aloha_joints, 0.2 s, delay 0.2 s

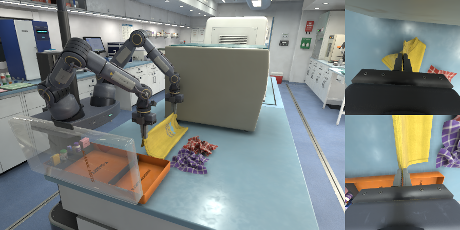R joints 5 53 26 92 -50 56 -42, 503 -98 113, -1 1 -100, 100 0 -1, 4. L joints -14 47 -37 92 9 43 72, 504 295 114, 0 1 -100, 100 0 0, 3. Torso joints 596. Base. Camera 989 -946 579, -35 87 -34, 93 38 2
[-0.242, 0.816, -0.640, 1.607, 0.149, 0.757, 1.253, 0.03, 0.080, 0.922, 0.446, 1.601, -0.872, 0.975, -0.735, 0.03, 0.596, 0.000, 0.000, 0.000]

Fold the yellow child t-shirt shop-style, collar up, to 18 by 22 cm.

[-0.253, 0.824, -0.649, 1.449, 0.141, 0.912, 1.282, 0.03, 0.059, 0.926, 0.472, 1.441, -0.819, 1.108, -0.827, 0.02, 0.596, 0.000, 0.000, 0.000]
